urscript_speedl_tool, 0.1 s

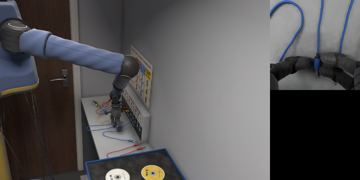R -68 1138 1642, 6 100 2, -32 0 95, 20, tips 0 -22 159, 15 21 160, -15 20 159. Base. Camera 1144, 3 45 89, 100 -6 0

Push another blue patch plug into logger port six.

speedl(in_tool([0.005, -0.018, 0.015, 0.00, -0.01, 0.24]), a=5)
rq_move(221)
set_thumb([0.000, 0.000, 0.000])
set_index([0.000, 0.000, 0.000])
set_middle([0.000, 0.000, 0.000])
set_base([0.000, 0.000, 0.00])
